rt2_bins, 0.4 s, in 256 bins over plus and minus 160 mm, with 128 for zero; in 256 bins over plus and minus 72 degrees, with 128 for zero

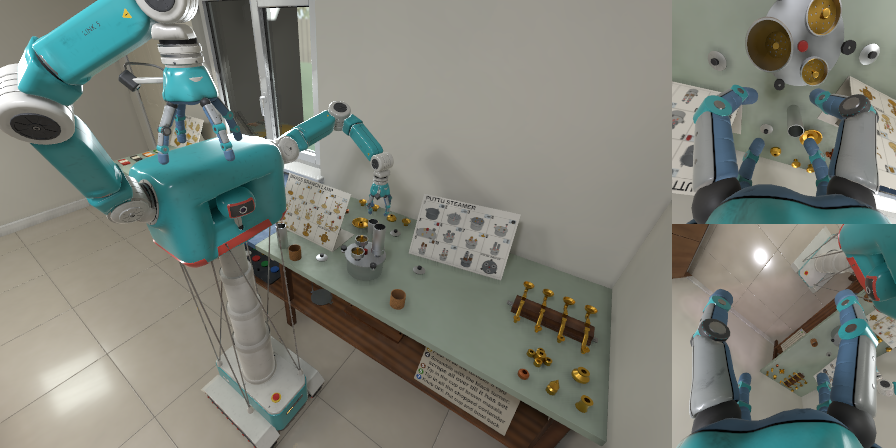R 365 -209 787, 0 0 -100, 0 100 0, 126, tips 0 -73 123, 72 0 123, 0 72 123, -72 0 123. L 319 533 291, 1 1 -100, -36 -93 -1, 74, tips 0 44 123, 45 0 123, 0 -44 123, -44 0 123. Base. Camera 873 -490 970, -51 66 -55, 79 61 0

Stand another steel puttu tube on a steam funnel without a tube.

0 128 128 128 128 128 128 0 128 128 128 128 128 128 128 128 128 128 128 128 84 189 96 128 128 162 103 128 128 128 128 128 128 128 128 128 128 128 128 128 128 128
